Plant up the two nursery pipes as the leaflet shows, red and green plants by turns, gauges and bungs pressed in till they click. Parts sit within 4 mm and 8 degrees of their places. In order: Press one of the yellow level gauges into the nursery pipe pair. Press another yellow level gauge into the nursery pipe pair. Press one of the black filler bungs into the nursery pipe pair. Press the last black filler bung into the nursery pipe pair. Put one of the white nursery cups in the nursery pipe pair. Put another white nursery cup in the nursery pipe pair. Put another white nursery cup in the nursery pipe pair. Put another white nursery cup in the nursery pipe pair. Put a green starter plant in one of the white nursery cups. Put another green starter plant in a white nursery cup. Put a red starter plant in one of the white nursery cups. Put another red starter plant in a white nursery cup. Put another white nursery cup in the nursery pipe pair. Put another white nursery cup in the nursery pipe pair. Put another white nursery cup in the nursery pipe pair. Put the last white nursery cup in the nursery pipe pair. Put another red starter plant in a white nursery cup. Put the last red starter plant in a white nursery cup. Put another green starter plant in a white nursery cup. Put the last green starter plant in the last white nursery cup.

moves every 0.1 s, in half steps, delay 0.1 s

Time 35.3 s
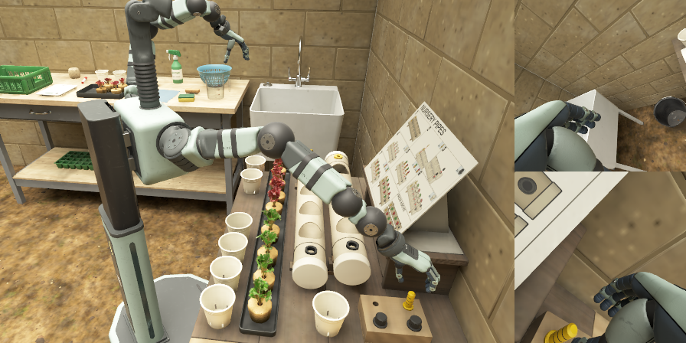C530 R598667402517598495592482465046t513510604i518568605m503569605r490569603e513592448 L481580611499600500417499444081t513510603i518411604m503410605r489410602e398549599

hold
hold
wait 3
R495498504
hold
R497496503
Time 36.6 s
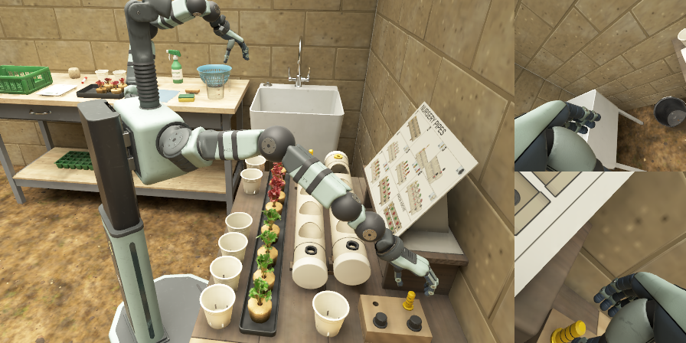C530 R598670402518598495592482464046t513510604i518568605m503568605r490569603e513595448 L481580611499600500417499444081t513510603i518411604m503410605r489410602e398549599

R499542496t500511500i500490500m500490500r500490500
R497542500500500500500t500511500i500489500m500489500r500489500
R496530501t500511500i500489500m500488500r500489500
R497512503t500510500i500495500m500495500r500494499
Rt500503500i500495500m500495500r500494499
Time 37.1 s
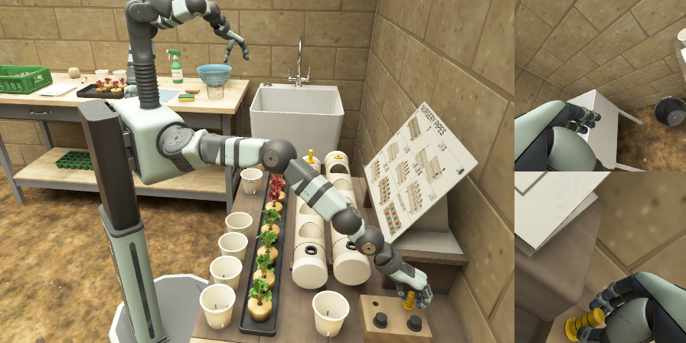C530 R598679400517598495591482463018t513524605i518554605m503554605r490554603e515603446 L481580611499600500417499444081t513510603i518411604m503410605r489410602e398549599

Rt500502499i500498499m500499499r500495500
Rt501508497i500493498m500498499
R497500500t502515494i499491496m500497498
Rt502516495i499491497
Rt502515495i499489497m500496499r500498500
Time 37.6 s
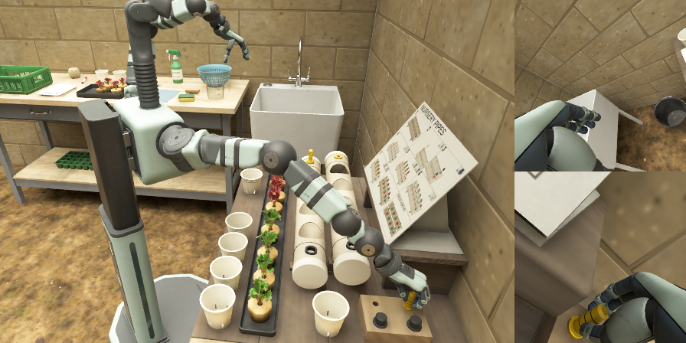C530 R598680401517598495591482463011t512527604i518551605m503550605r490547603e515604446 L481580611499600500417499444081t513510603i518411604m503410605r489410602e398549599

Ri500489496
R498492501i500488496
R497464500
R496428501
R494400505
